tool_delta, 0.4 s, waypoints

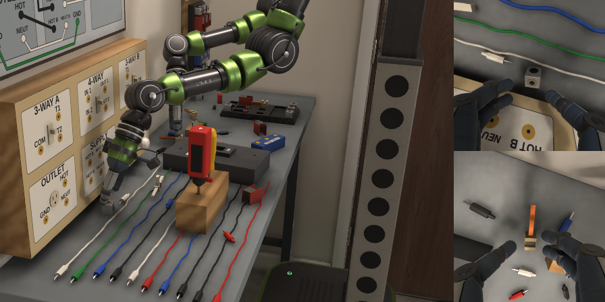R -131 591 1622, -1 100 4, -13 -4 99, 34, tips 0 -26 145, 12 25 147, -12 25 147. L -248 584 1169, -34 92 18, -11 15 -98, 43, tips 0 30 145, 12 -29 146, -12 -30 147. Base. Camera 1492, 1 38 93, 100 -4 0

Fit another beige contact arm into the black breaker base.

R498502515500500500490t500505500i500495500m500495500 L509504526500500499489t500494500i500507500m500507500 B500500500
